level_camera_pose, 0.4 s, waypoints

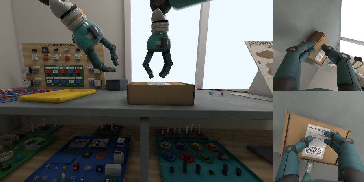R 84 -9 433, 2 95 31, 96 -10 25, 30, tips 0 -24 146, 12 23 147, -12 23 147. L -88 -41 393, 48 67 56, 43 -74 52, 14, tips 0 16 146, 12 -15 146, -12 -15 147. Base. Head 2 8. Camera 896, 0 14 99, 100 0 0
R521498358502595531596490525030t500500500i500500500m500500500 L478490348548567556543426552014t500500500i500500500m500500500 B500500500 E500500

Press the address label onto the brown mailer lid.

R521503353502595530597490524030i500499499 L478490348548567556543426552013
